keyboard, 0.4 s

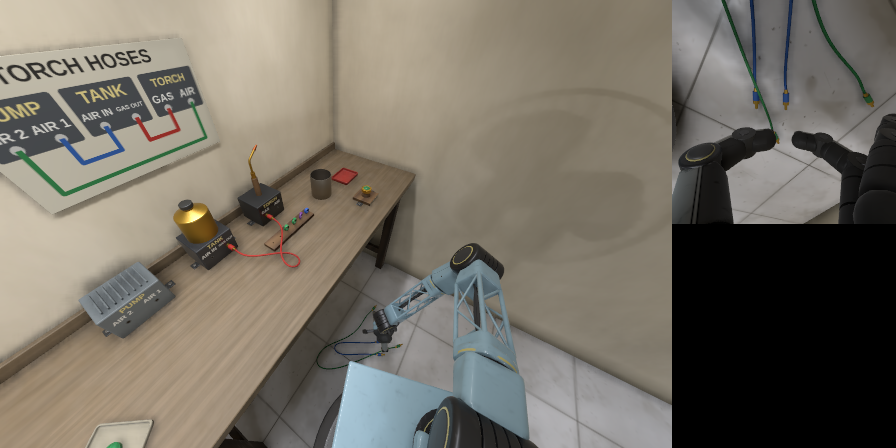R 251 1280 423, 13 99 9, -1 -9 100, 18, tips 0 -22 158, 30 123 158, 0 20 160, -30 124 157. Base. Head 15 45. Camera 1413, 0 71 71, 100 0 0

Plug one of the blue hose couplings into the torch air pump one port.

> a4 f22 w2 l1
